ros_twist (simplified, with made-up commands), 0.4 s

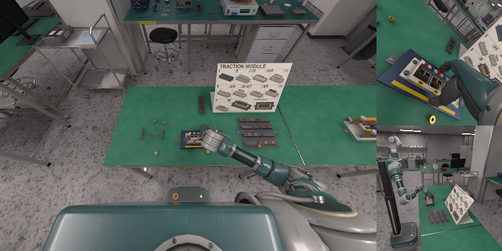R 416 -83 31, -1 -1 -100, 100 1 -1, 79, tips 15 0 124, 23 94 125, 6 93 125, -10 41 65, -22 40 59. Base. Head 0 60. Camera 119 -3 690, 50 0 -87, 0 -100 0

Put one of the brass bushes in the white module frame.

twist: {linear: {x: 0.001, y: -0.001, z: 0.047}, angular: {x: 0.00, y: 0.00, z: 0.00}}
gripper: {position: 0.078}
thumb: {thumb_x: 0.000, thumb_y: 0.000, thumb_z: 0.000}
index: {index_x: 0.000, index_y: 0.000, index_z: 0.000}
middle: {middle_x: 0.000, middle_y: 0.000, middle_z: 0.000}
ring: {ring_x: 0.000, ring_y: -0.002, ring_z: 0.001}
little: {little_x: 0.001, little_y: -0.001, little_z: 0.003}
cmd_vel: {linear: {x: 0.000, y: 0.000}, angular: {z: 0.000}}
head: {pan: 0.00, tilt: 0.00}
